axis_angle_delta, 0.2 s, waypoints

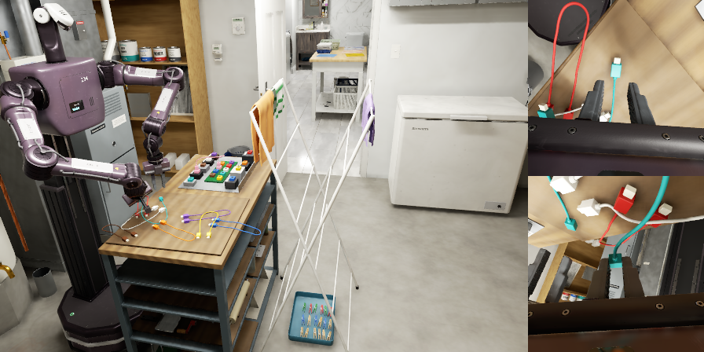R 339 -7 82, -50 61 -62, -52 -78 -34, 15. L 355 112 87, -4 1 -100, 66 75 -2, 29. Base. Camera 1390 -1127 848, -35 83 -43, 93 37 -4

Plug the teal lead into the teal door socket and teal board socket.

right position: 0.0 -0.8 0.1; rotation: 0.73 -0.53 0.43 2.3; gripper: 0.0
left position: 0.0 -0.4 -1.8; rotation: 0.67 -0.26 0.70 2.1
base: 0.0 0.0 0.0
